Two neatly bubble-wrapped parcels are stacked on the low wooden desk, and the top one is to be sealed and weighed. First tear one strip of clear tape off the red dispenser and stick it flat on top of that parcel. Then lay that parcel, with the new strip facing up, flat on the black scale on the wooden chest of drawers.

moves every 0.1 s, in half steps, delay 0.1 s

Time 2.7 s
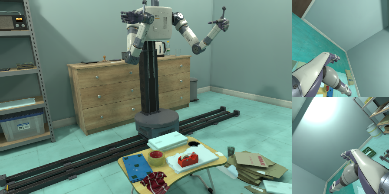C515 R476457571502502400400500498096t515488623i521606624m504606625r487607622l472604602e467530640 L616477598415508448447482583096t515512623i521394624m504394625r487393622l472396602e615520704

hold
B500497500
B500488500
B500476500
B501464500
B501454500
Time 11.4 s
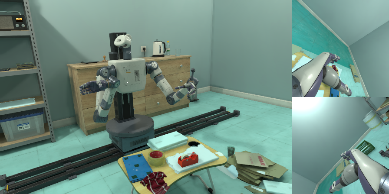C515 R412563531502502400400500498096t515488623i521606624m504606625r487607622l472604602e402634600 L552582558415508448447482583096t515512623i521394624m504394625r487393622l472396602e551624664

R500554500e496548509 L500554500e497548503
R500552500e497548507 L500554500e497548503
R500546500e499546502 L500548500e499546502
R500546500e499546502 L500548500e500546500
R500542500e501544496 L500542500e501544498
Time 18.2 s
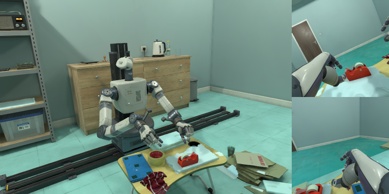C515 R510637490572564471487472405047t515504625i515589625m506543574r490540566l479539560e417653567 L551650520511574434458564565011t515472625i515435626m506456575r490460566l478461560e550657645

R558538499510466519500 L499500491496504471500
R554538499510466519500 L500500494496504477500
R549538500510468519500
R547536501509470516500e537454482 L501500498500500496500
R538530502508474514500
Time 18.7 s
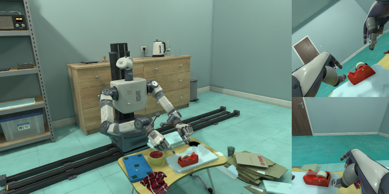C515 R524647490565576497519480404047t515504625i515589625m506543574r490540566l479539560e424643562 L552650518525569431476573564011t515472625i515435626m506456575r490460566l478461560e551657645

R525522501505482510500
R515512501502490507500
R506506500501496503500
R502500501
hold
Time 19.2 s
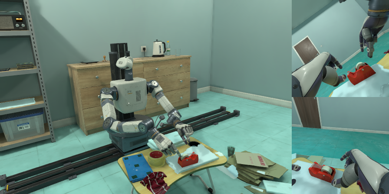C515 R530652491558581509534486407047t515504625i515589625m506543574r490540566l479539560e430636560 L552650518525569432476573564011t515472625i515435626m506456575r490460566l478461560e550657645

hold
R511518504500498500500t500503500i500495500 L498512495496500499500
R522536509 L494522489493498497500
R533550515500496500500i500495500 L491530486491498496500
R534550513t500503500i500495500 L491528484491498496500e468518494
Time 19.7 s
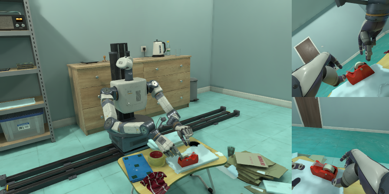C515 R533656492558581510535486407043t515506625i515585625m506543574r490540566l479539560e432637561 L551653516526566430477575562011t515472625i515435626m506456575r490460566l478461560e548658645

R532544512500498500500i500495500 L493528484491498496500e468516494
R523534507t500503500i500495500 L496526483491496496500e466516493
R519526505t500503500i500495500 L498520484e469510490
R516522504i500495500 L500514483
R510514502t500503500i500495500 L504506484498500499500
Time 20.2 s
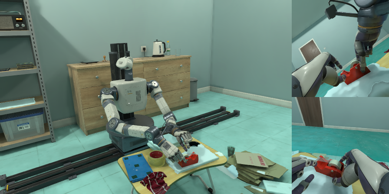C515 R539666495558581511536486408036t515510625i515578625m506543574r490540566l479539560e438639564 L550659512529561426478579557011t515472625i515435626m506456575r490460566l478461560e540662643

Rt500503500i499500500 L504504484
Rt500504500i500501500 L504504491
Rt500504500
Rt500504500
R500500500t500505500
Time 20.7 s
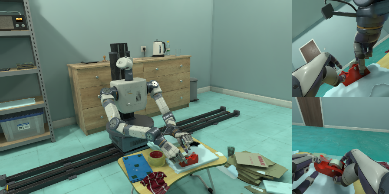C515 R540667495558581511536486408031t515515625i515577625m506543574r490540566l479539560e439639564 L551659510529560426478580556011t515472625i515435626m506456575r490460566l478461560e538661641

Rt500505500 L500500500
Rt500501500i500499500
Rt500506499i500493499m500500499r500500499l500500499
Rt501513497i501485497m500500497r500500497l500500498
Rt501520496i502480496l500500497
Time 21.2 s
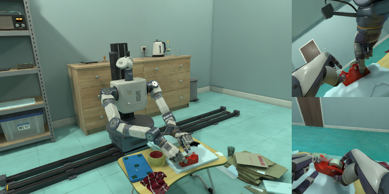C515 R540667495558581511536486408027t515518625i515576625m506543574r490540566l479539559e439639564 L551659510530560426478580556011t515472625i515435626m506456575r490460566l478461560e538661641

Rt501519496m500500497r500500497
Rt501521495i502480496m500500497r500500497l501501497
Rm500500497r500500497
Rm500500497r500500497l501501498
Rm500500497r500500497l500500498 L502500494
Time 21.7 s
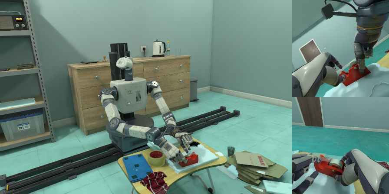C515 R540667495558581511536486408025t515520624i515575625m506543569r490540561l479540555e439639564 L551659510530560426478580556011t515472625i515435626m506456575r490460566l478461560e538661641

L506500483500498500500
R500500500m500500497r500501497l500500498 L512500475500496500500
L511502472
L510504474500496500500
Rm500501498r500501499l500501499 L510502474e495478474
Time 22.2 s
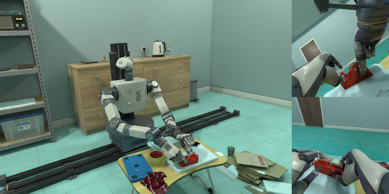C515 R540667495558581511536486408025t515520624i514575625m506543565r490541558l479540552e439639564 L553660505531560426477580556011t515472625i515435626m506456575r490460566l478461560e536659637

L508500479500498500500e501478481
hold
Rm500501499r499501499l500501499
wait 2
Lt499494500i500506500
hold
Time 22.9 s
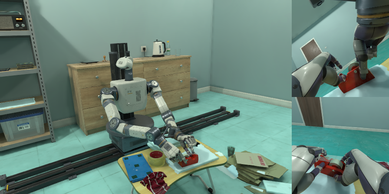C515 R540667495558581511536486408026t515520624i514575625m506545563r490542556l478542551e439639564 L554660502532560427476580555011t515472625i515435626m506456575r490460566l478461560e535655633

Lt500494500i501506500
Lt501494500i501506500
Lt501495500i501506500
Lt500495500i500506500
Lt500494499i501506499
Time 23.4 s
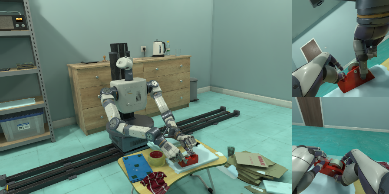C515 R540667495558581511536486408026t515520624i514575625m506545563r490542556l478542551e439639564 L554660502532560427476580555000t515463625i516444626m506456575r490460566l478461560e535655633

Lt499498499i500503499
Lt500495498i501507497m500500499r500500499l501500499
Lt501492497i502510496m500500497r500500497l501500497
Lt501490496i502512495
Li502511496m500500497r500500497l501500497
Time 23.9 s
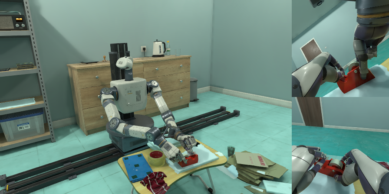C515 R540667495558581511536486408026t514520624i514575625m506545563r490542556l478542551e439639564 L554660502532560427476580555000t515459624i516447625m506456573r490460565l479461559e535655633

Lm500500497r500500497l501500497
Lm500500497
Lm500500497r500500497l500500498
Lm500500497r500500497l500500498
Lm500500497l500500498
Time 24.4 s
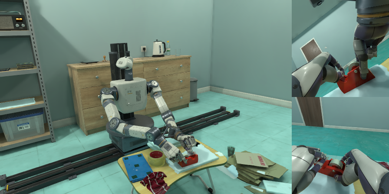C515 R540667495558581511536486408026t514520624i514575625m506545563r490542556l478542551e439639564 L554660502532560427476580555000t516458623i517448625m506456569r490460561l479461555e535655633

L502498501
L504488501m500500497r500499498l500499498
L507478503
L509476504501504496500
L509482504505508493500m500499498r499498499l500499499
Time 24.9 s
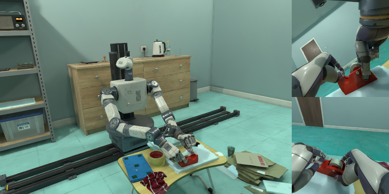C515 R540667495558581511536486408026t514520624i514575625m506545563r490542556l478542551e439639564 L555658502532560427476580555000t515459623i517448625m506456564r490460557l479460552e536655633

L511488504509514488500
L509492505512520481500
L512496507513524477500
L513496505516526476500
L513496505516528476500
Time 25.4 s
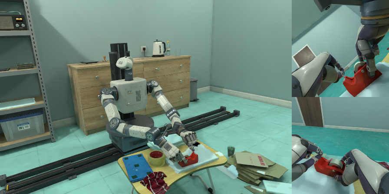C515 R540667495558581511536486408026t514520624i514575625m506545563r490542556l478542551e439639564 L557655503530562427494577563000t516459623i517448625m506455563r490458556l478459551e547650636

L512496507516528476500
L514498508516528476500
L515496506518528475500
L515500506518526475500
L514500508516526474500
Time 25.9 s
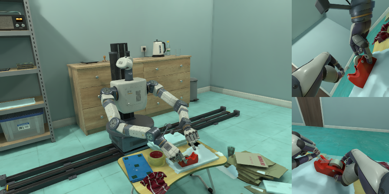C515 R540667495558581511536486408026t514520624i514575625m506545563r490542556l478542551e439639564 L559654504527565429525566571000t516459623i517448625m506455563r490458556l478459551e563633637

L514504508516528476500
L514502508518528477500
L515502506518526475500
L512500507516526474500
L512502507516526474500
